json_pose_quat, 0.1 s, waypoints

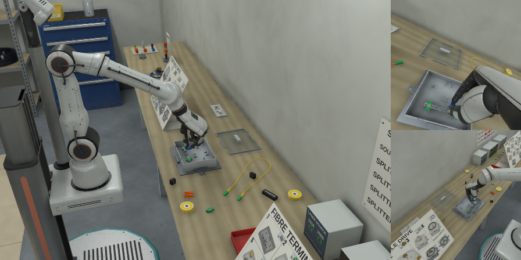R 502 -3 89, -20 18 -96, 96 -19 -23, 0, tips 21 54 177, 22 84 178, 9 63 94, -14 59 84, -31 58 76. Base. Camera 189 -1406 952, 21 85 -48, 97 -25 -4
{"arm": {"position": [0.502, -0.003, 0.089], "rotation": [0.133, -0.770, -0.624, 0.020], "gripper": 0.000, "thumb": [0.021, 0.054, 0.177], "index": [0.022, 0.084, 0.178], "middle": [0.009, 0.063, 0.094], "ring": [-0.014, 0.059, 0.084], "little": [-0.031, 0.058, 0.076]}, "base": [0.000, 0.000, 0.000]}

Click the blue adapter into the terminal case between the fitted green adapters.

{"arm": {"position": [0.500, 0.015, 0.085], "rotation": [0.142, -0.749, -0.647, 0.018], "thumb": [0.021, 0.060, 0.176], "index": [0.023, 0.079, 0.177], "little": [-0.030, 0.058, 0.076]}}
